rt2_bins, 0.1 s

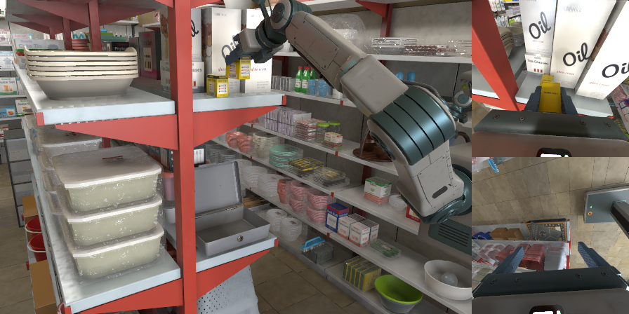R 440 -388 1314, 28 33 -90, -96 11 -26, 110. L 456 563 1653, 89 10 -44, 12 -99 0, 35. Camera -363 1070 1682, 81 -51 -29, -52 -85 2

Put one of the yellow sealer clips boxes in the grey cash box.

0 128 128 128 128 128 128 0 125 121 112 128 131 136 188
